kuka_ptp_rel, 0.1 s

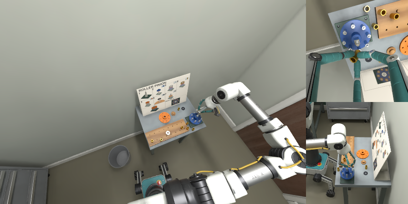R joints 11 104 5 100 -73 85 138, 487 -456 947, 15 8 -99, 59 80 15, 10, tips 0 -13 199, 5 4 199, -12 8 200. Torso joints 219. Base. Camera 193 -27 1724, 50 -12 -86, -24 -97 -1

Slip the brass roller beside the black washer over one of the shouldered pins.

PTP_REL {A1 5.75, A2 -1.07, A3 -3.04, A4 3.44, A5 -2.92, A6 1.92, A7 -0.21}
GRIP(0.6)
